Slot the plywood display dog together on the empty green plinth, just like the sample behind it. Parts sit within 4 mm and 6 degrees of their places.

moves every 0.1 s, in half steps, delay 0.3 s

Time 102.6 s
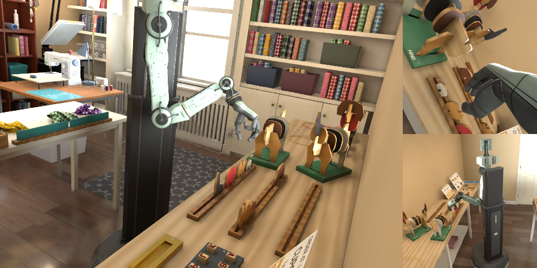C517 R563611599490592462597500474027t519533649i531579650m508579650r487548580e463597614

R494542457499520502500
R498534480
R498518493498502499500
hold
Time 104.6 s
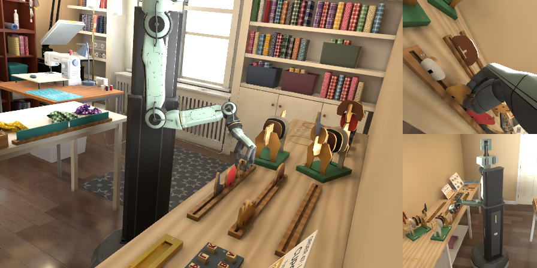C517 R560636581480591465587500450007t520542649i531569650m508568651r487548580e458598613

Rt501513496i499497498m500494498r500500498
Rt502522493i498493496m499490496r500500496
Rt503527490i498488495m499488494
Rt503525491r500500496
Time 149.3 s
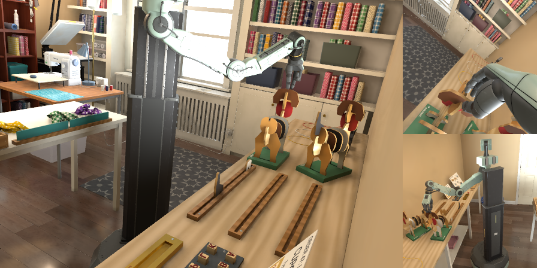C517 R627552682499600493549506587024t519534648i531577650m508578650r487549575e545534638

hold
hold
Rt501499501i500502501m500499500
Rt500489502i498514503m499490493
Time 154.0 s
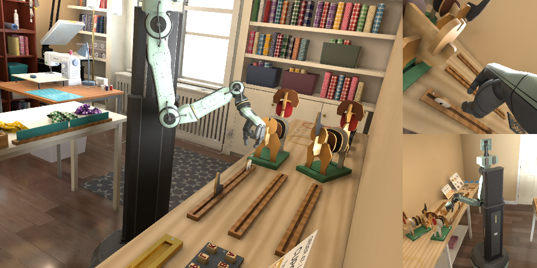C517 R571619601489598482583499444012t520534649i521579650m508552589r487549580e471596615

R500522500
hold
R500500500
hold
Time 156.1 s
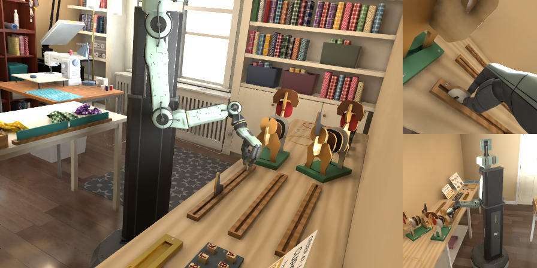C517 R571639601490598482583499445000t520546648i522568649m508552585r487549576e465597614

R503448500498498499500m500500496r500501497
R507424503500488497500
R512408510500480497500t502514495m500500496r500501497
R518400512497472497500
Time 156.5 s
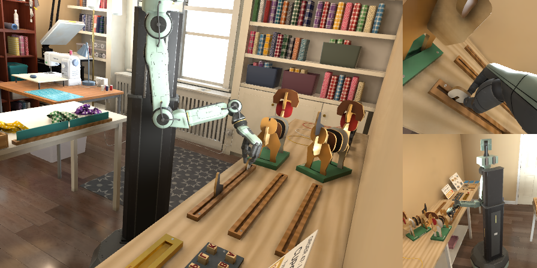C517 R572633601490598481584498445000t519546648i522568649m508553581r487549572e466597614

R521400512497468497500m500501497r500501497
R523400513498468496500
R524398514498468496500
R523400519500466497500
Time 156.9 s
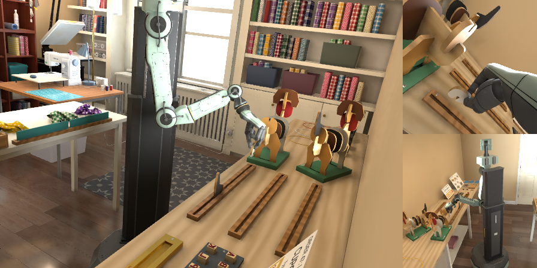C517 R575612603497598479593495463000t519546648i522569649m508553577r487550569e472596615

R527402524498466499500
R532406531497468497500
R537412537497468497500
R541418548498468499500
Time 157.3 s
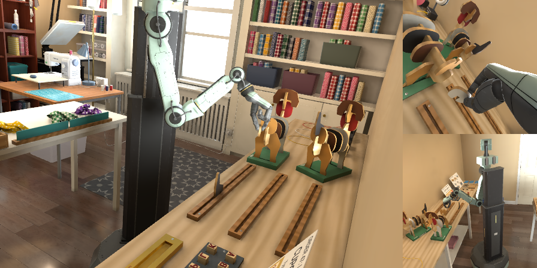C517 R581590608505597477599492488000t519546648i522569649m508554576r487551568e484593615

R545424556497468500500
R548434564497470500500
R550442571496472502500
R552450575496472502500
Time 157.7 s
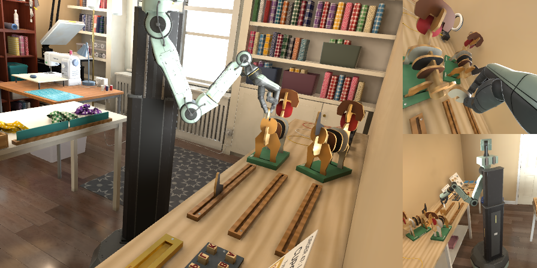C517 R590571618512597477599491513000t519546648i522569649m508554576r487551568e502586618

R551456580496474502500
R553460581494476501500
R554462582497476500500
R554462582497476500500
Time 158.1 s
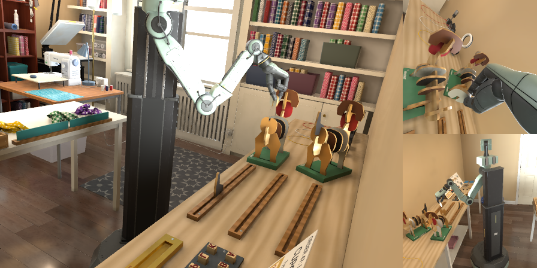C517 R602560634515596476594494533000t519546648i522569649m508554576r487551568e517575625

R553462581496476502500
R554464582496476502500
R554464582496476499500
R553464584497476500500
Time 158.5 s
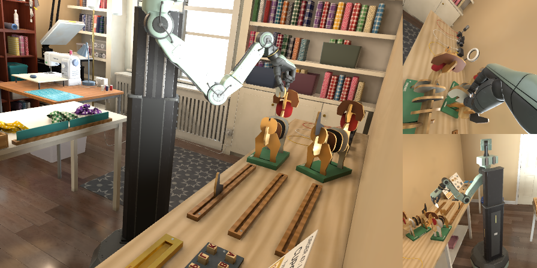C517 R614551653518595475586497550000t519546648i522569649m508554576r487551568e528563633

R554466582497476500500
R553480581499476502500
R550496579499476504500
R546514573501480506500
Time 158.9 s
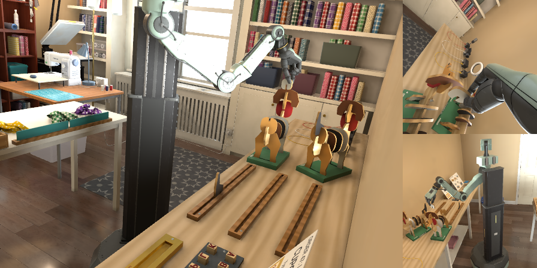C517 R626543671520595475576501565000t519546648i522569649m508554576r487551568e537548642

R541530564504484508500
R535538559504486508500
R528538548504488508500
R526538541505488507500
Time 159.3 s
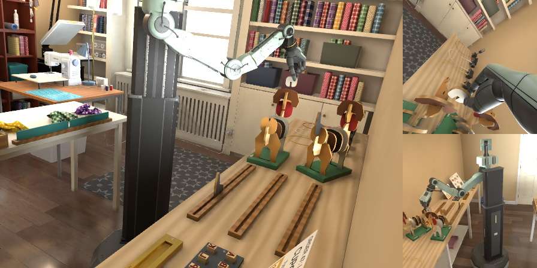C517 R636545688518596477564506576000t519546648i522569649m508554576r487551568e542534648

R524538537505490507500
R517540527503494505500
R510538516
R505528507503498500500
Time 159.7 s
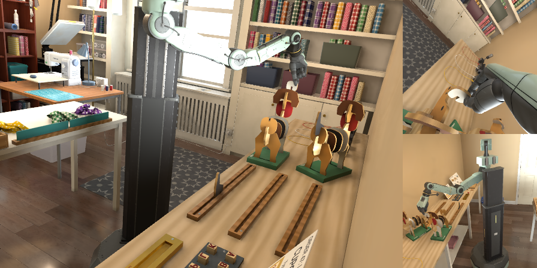C517 R641553698513597480557509582000t519546648i522569649m508554576r487551568e545522651

hold
hold
hold
R501502498504502498500
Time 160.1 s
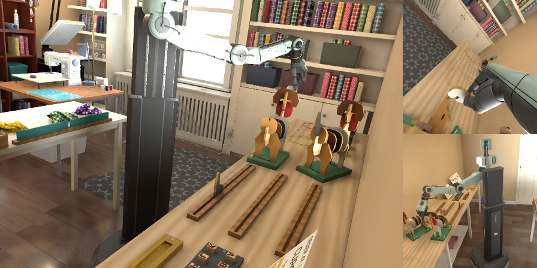C517 R643559700512597481555509583000t519546648i522569649m508554576r487551568e546520651

R501504498508504496500
R499506494509504495500
R499508494511502496500
R498516496507502498500
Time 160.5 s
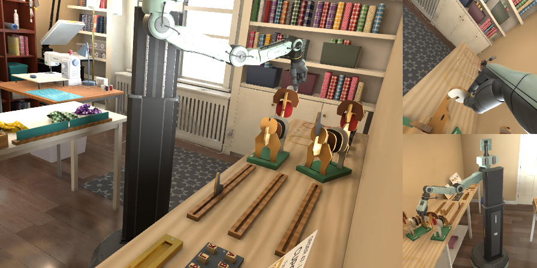C517 R643559700514598484556505583000t519546648i522569649m508554576r487551568e545523650

R497524497
R497526500
R497524500
R498522499
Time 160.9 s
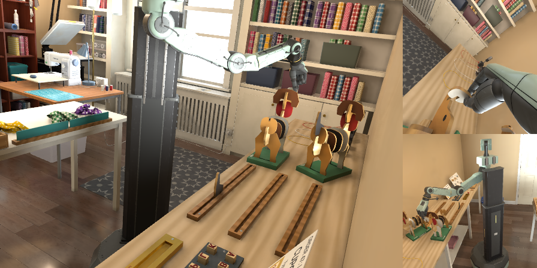C517 R643563699516598489558500582000t519546648i522569649m508554576r487551568e544530648

R500518497
R500510497
hold
hold
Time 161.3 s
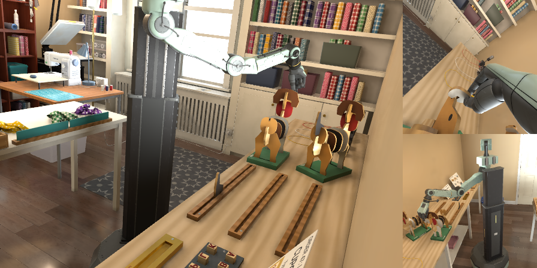C517 R643567699516598489558500582000t519546648i522569649m508554576r487551568e543532648

hold
R497500500
R496502502503498500500
R497510500
R498516499500500500500
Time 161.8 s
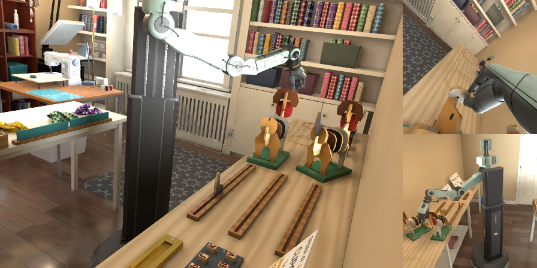C517 R642568699516598489558500582000t519546648i522569649m508554576r487551568e543533648

R498520499
R498522499
R498520499
R498516499
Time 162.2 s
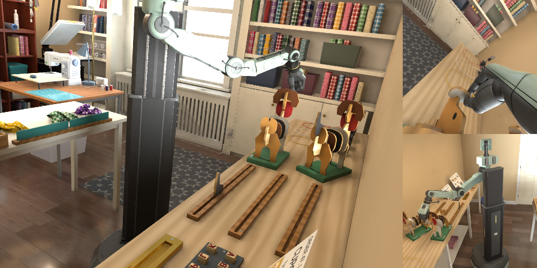C517 R642571699516598490557500582000t519546648i522569649m508554576r487551568e542535647

R498510499
hold
Rt503514496r500501500
hold
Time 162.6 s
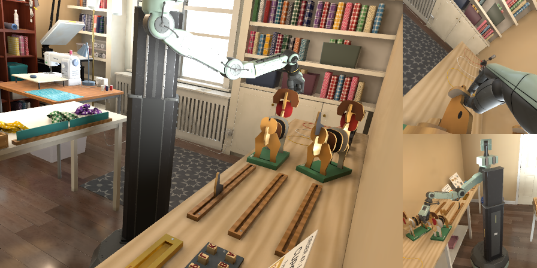C517 R642575699516598490557500582000t519546648i522569649m508554576r487551568e541536647

Rt502510497i501490497
Rt501503499i501497499
R500498500t500500499i500501500r500499500
R500496500t500499500
hold
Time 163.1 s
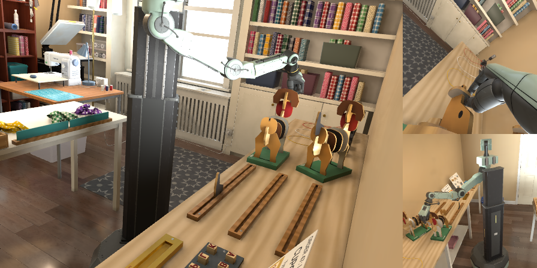C517 R642575699516598490557499582000t520546648i522569650m508554576r487552568e541536647

Rt500499500i500501500
Rt500497500i499503500
Rt500491500i499508500m500499503r500499503
Rt500491500m500500505r500499506
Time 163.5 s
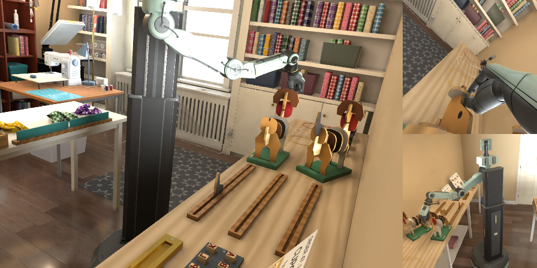C517 R642574699516598490557500582000t519544649i522571650m508554576r487551568e541536647

Ri499505500m500497507r500500508
Ri500501500m500499508r500499507
Rm500500505r500499506
Rm500501505
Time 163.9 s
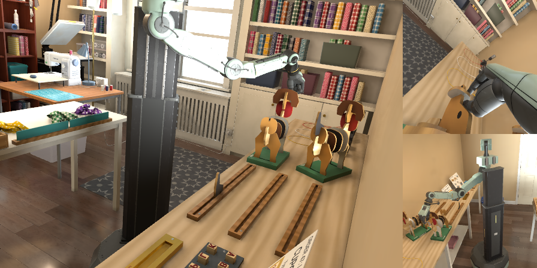C517 R642574699516598490557500582011t519535648i521578650m508553581r487550573e541536647

R498490499t500497500i499502500
R498466499m500500503r500500501
R495442493502502501500m500501502
R485426480504508498500i500501500
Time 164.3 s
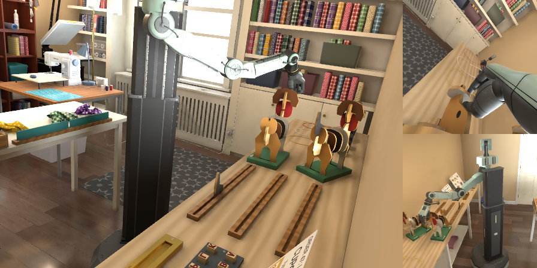C517 R642574699516598490557500582012t519534648i521578650m508552587r487549579e541536647

R475424467505512497500
R467432455507514498500
R465440448508516499500
R458460438507518501500
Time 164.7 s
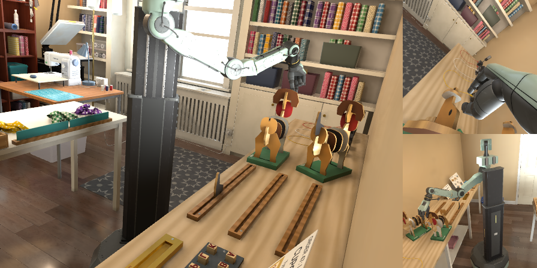C517 R639559695517598491561496579015t519532648i520581650m508553589r487549579e541538645

R450476429507520501500
R446496421507522501500
R443518418506522502500
R442532415506522505500
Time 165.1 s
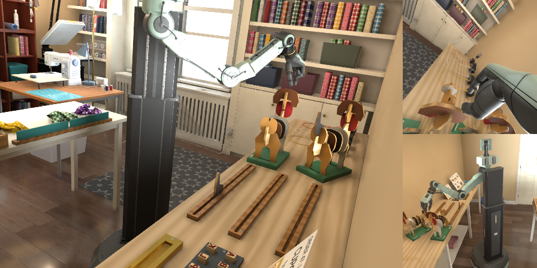C517 R630549682518598496571490570015t519532648i520581650m508553589r487549579e537548639

R444538416505522507500
R444538416503520505500
R444538416503520505500
R441538417505522504500
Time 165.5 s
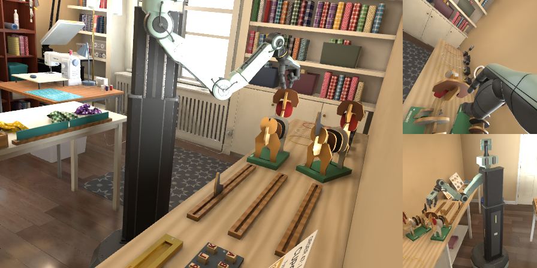C517 R617555664516599498582488556015t519532648i520581650m508553589r487549579e529563630

R442538415505522504500
R442538415506522505500
R444538416506522505500
R444538416506520505500
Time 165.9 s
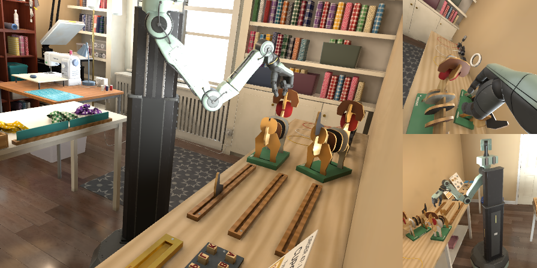C517 R605562646514599500590487542015t519532648i520581650m508553589r487549579e517575621

R444538414506520505500
R444538414507520503500
R444538414509522505500
R444536416509522505500
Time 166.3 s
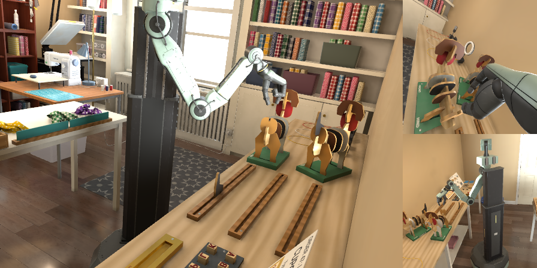C517 R593570628512599504595487527015t519532648i520581650m508553589r487549579e504584613

R445536415510520503500
R445538415510520503500
R445538415510520503500
R445536415510520503500
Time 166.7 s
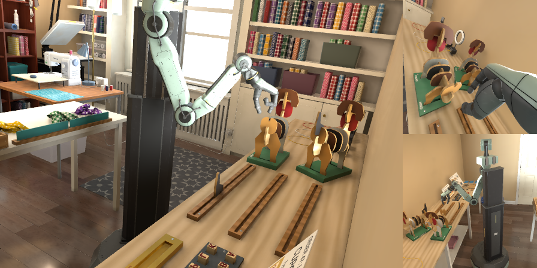C517 R580578609511599510599488511015t519532648i520581650m508553589r487549579e490591606

R445536415512520502500
R445536415513520503500
R445536415513522503500
R445536415513522503500
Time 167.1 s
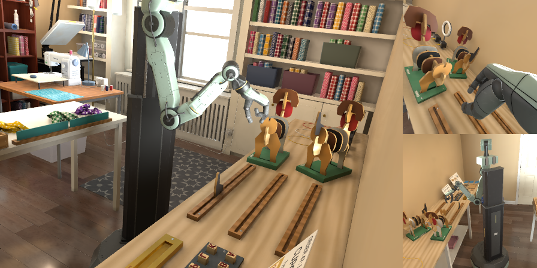C517 R568586591512598518599489494015t519532648i520581650m508553589r487549579e476595603

R445536415513520503500
R447536413514520501500
R447536413514520501500
R447538413513520503500
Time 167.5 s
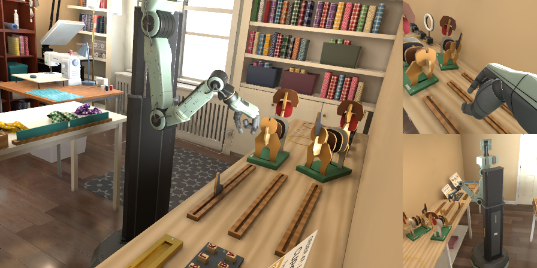C517 R556594572514595526597492477015t519532648i520581650m508553589r487549579e466596602

R445536415513520503500
R445536415513520503500
R447536413513520503500
R447536416513520503500
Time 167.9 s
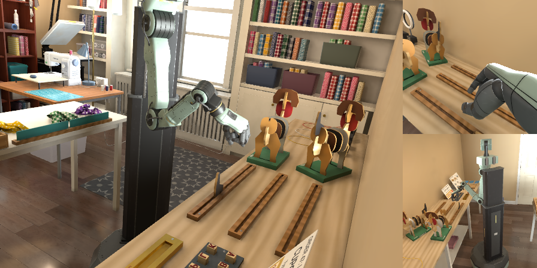C517 R545602553518592535592496462015t519532648i520581650m508553589r487549579e462597601

R449536420512520502500
R461536437509516502500
R476536463506508502500
R490528484502504501500
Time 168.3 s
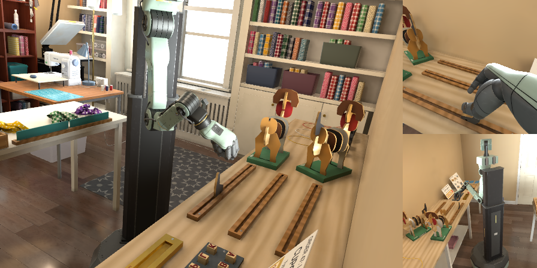C517 R533610535524588542586501448015t519532648i520581650m508553589r487549579e461596596

R498514496
hold
hold
hold
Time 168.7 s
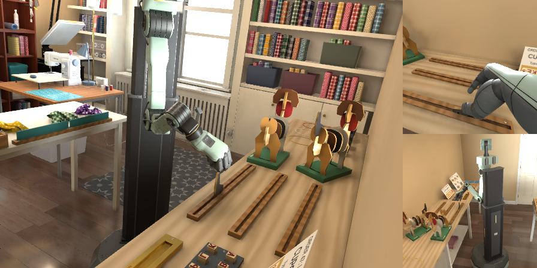C517 R530615530525586544583503445015t519532648i520581650m508553589r487549579e460596594

R501520498t500503500i500497500
R501540498t500504500i500496500
R501550498i500496500
R501552498t500503500i500495500
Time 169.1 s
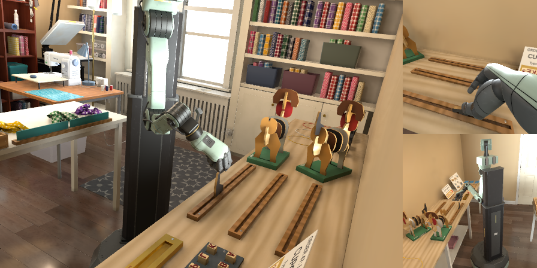C517 R530617530525587543583503445015t519532648i520581650m508553589r487549579e460596595

R498548499t500503500i500495500
R498538499t500503500
R500522500t500503500i501495500
Rt500503500i501495500
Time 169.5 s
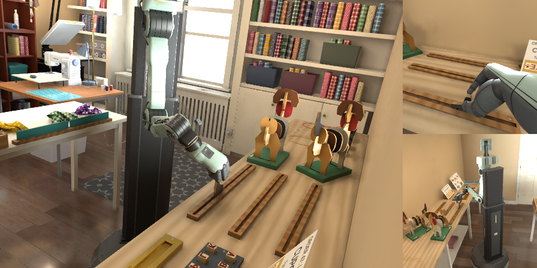C517 R530628529525587543583504445008t519537648i521575650m508553589r487549579e460596597

Rt500503500i501495500
R500500500t500503500i500495500
Rt500503500i500495500
Rt500504500i500495500
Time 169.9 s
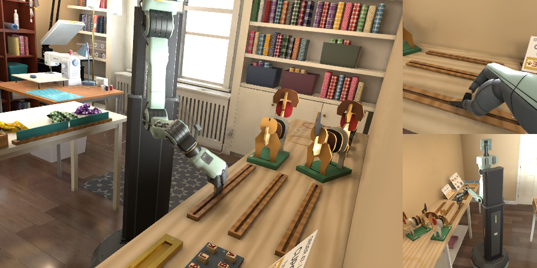C517 R530631529525587543583503445001t520540648i522569650m508553589r487549579e459596598

Rt500504499i501495498
Rt501510497i502490496m500500496r500500497
Rt502515495i503486494
Rt501514495r500500496
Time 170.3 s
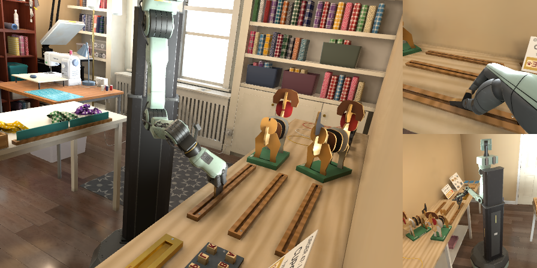C517 R530631529525587543583503445000t520542649i522566651m508553589r487549579e459596598

R500496500t501515495i502485494m500500496r500500497
R502474501m500500496r500500497
R505452507r500500497
R520438523498500499500m500500496r500500497
